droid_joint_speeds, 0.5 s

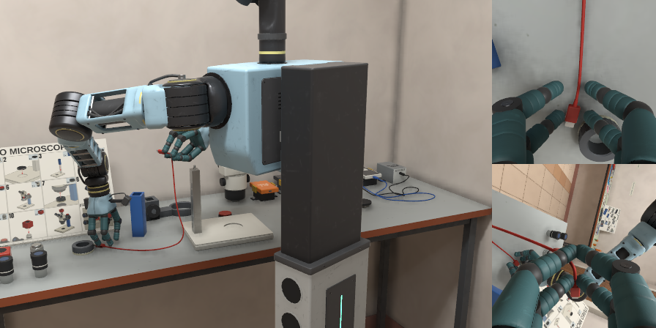R joints 10 10 -29 127 62 -78 -43, 353 85 280, 4 92 -40, -10 40 91, 0, tips 19 -3 132, 19 8 132, -19 9 131, -19 -7 131. L joints 85 34 -123 75 102 -56 -17, 503 220 28, -7 -5 -100, -59 81 0, 21, tips 19 19 132, 19 -19 131, -19 -18 131, -19 19 131. Torso joints 749. Base. Camera -799 861 607, 72 -65 -25, -68 -74 -1

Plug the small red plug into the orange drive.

[0.00, 0.00, 0.00, 0.00, 0.00, 0.00, 0.00, 1.00, 0.000, 0.000, 0.000, 0.000, 0.000, 0.000, 0.000, 0.000, 0.000, 0.000, 0.000, 0.000, -0.04, -0.02, 0.01, -0.04, 0.00, 0.01, -0.01, 0.83, 0.000, -0.004, 0.000, 0.000, 0.002, 0.000, 0.000, 0.000, 0.000, 0.000, -0.005, 0.000, 0.000, 0.000, 0.000, 0.000]
